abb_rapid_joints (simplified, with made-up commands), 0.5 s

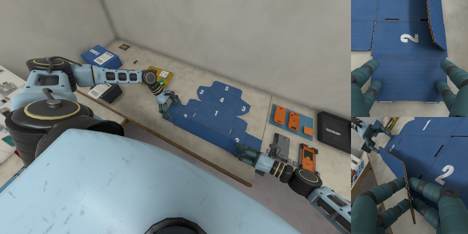R joints 10 77 -56 112 150 -33 26, 342 -170 45, 20 87 -45, 57 -47 -67, 0, tips 19 -11 129, 19 5 128, -19 10 129, -19 -5 127. L joints 53 70 -83 105 106 -49 19, 398 206 27, 0 -57 -82, -100 0 0, 90, tips 19 53 131, 19 -53 131, -19 -53 132, -19 52 131. Torso joints 719. Base. Head 29 63. Camera 103 27 599, 40 22 -89, 48 -88 0
T_ROB_R: MoveAbsJ [10.1,77.2,-55.8,111.8,149.6,-32.8,25.5], v10, fine, tool0;
T_ROB_R: g_MoveTo 0.0;
T_ROB_R: Set_thumb [18.9,-10.9,129.2];
T_ROB_R: Set_index [18.6,5.2,127.6];
T_ROB_R: Set_middle [-18.6,10.2,128.9];
T_ROB_R: Set_ring [-18.6,-4.9,127.3];
T_ROB_L: MoveAbsJ [52.5,70.0,-82.8,105.0,105.5,-49.1,18.8], v10, fine, tool0;
T_ROB_L: g_MoveTo 89.8;
T_ROB_L: Set_thumb [18.6,53.1,131.1];
T_ROB_L: Set_index [18.6,-52.9,131.0];
T_ROB_L: Set_middle [-18.6,-53.2,131.5];
T_ROB_L: Set_ring [-18.6,52.4,131.1];
Set_torso [718.8];
Set_base [0.0,0.0,0.0];
Set_head [28.6,62.9];

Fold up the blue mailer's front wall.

T_ROB_R: MoveAbsJ [10.3,77.0,-55.6,112.1,148.1,-32.4,27.4], v10, fine, tool0;
T_ROB_R: Set_thumb [18.9,-6.8,127.6];
T_ROB_R: Set_index [17.6,4.6,127.4];
T_ROB_R: Set_middle [-18.6,-1.0,123.7];
T_ROB_R: Set_ring [-18.6,-2.8,126.6];
T_ROB_L: MoveAbsJ [51.5,69.0,-83.2,103.4,106.3,-48.4,16.9], v20, fine, tool0;
T_ROB_L: g_MoveTo 90.3;
T_ROB_L: Set_thumb [18.6,53.2,130.8];
T_ROB_L: Set_index [18.6,-53.3,131.0];
T_ROB_L: Set_middle [-18.6,-59.1,129.5];
T_ROB_L: Set_ring [-18.6,57.3,131.1];
Set_torso [717.8];
Set_base [-0.1,0.0,0.0];
